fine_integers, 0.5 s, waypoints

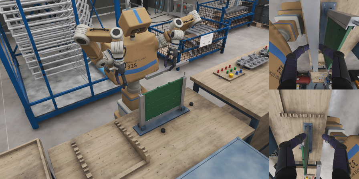R 341 -282 1127, 0 0 -100, -100 0 0, 45, tips 0 -31 146, 0 31 146. L 297 122 1085, 0 -26 -97, 100 3 0, 19, tips 0 18 145, 0 -18 146. Base. Camera 1247 -712 1779, -71 41 -57, 53 85 -5
34142,-28211,112671,22201,-22209,-3,4526,0,-3109,14579,0,3078,14644,29656,12153,108493,20563,21115,-2713,1926,0,1795,14543,0,-1791,14632,0,0,0

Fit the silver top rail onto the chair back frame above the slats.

34151,-28460,112601,22210,-22214,-17,4540,0,-3118,14576,0,3089,14637,40343,-405,112316,20846,20767,-2705,459,0,-741,13287,0,1901,12480,0,6,1
